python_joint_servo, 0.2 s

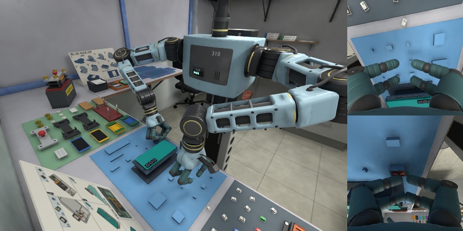R joints 75 56 -109 127 -110 44 75, 331 -75 18, 2 47 -88, -100 3 0, 5, tips 19 -11 108, 19 10 109, -19 6 107, -19 -5 107. L joints 95 45 -112 109 -92 72 54, 435 167 66, -1 0 -100, 99 -17 -1, 19, tips 19 18 110, 19 -18 109, -19 -18 109, -19 18 109. Torso joints 712. Base. Camera 725 354 506, -64 -57 -52, -67 74 0
right.servo_j([1.313, 0.980, -1.902, 2.224, -1.916, 0.768, 1.310])
right.gripper.move(0.005)
right.move_thumb(0.019, -0.011, 0.108)
right.move_index(0.019, 0.010, 0.109)
right.move_middle(-0.019, 0.006, 0.107)
right.move_ring(-0.019, -0.005, 0.107)
left.servo_j([1.655, 0.790, -1.947, 1.905, -1.612, 1.257, 0.937])
left.gripper.move(0.019)
left.move_thumb(0.019, 0.018, 0.110)
left.move_index(0.019, -0.018, 0.109)
left.move_middle(-0.019, -0.018, 0.109)
left.move_ring(-0.019, 0.018, 0.109)
torso.move(0.712)
base.move(0.000, 0.000, 0.000)

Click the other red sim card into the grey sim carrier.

right.servo_j([1.309, 0.981, -1.904, 2.216, -1.912, 0.760, 1.303])
right.gripper.move(0.000)
right.move_thumb(0.019, -0.002, 0.102)
right.move_index(0.019, -0.006, 0.097)
right.move_middle(-0.019, -0.005, 0.098)
right.move_ring(-0.019, 0.005, 0.098)
left.servo_j([1.655, 0.788, -1.947, 1.903, -1.611, 1.257, 0.936])
left.move_thumb(0.019, 0.018, 0.109)
